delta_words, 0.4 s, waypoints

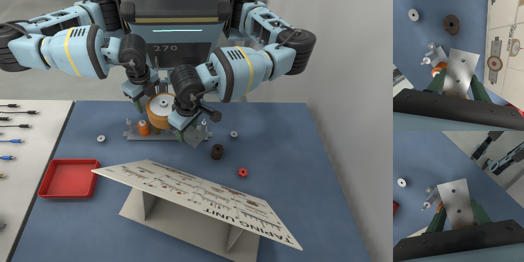R -157 540 455, -1 100 0, 61 0 79, 56. L -10 541 343, 0 100 0, -61 0 -79, 56. Base. Camera 652, 3 84 54, 100 -4 0

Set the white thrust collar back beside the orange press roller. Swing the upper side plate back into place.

R left 14 up 6 near 28 ccw 19 close 10 L right 14 up 7 away 29 ccw 19 close 10 B500500500
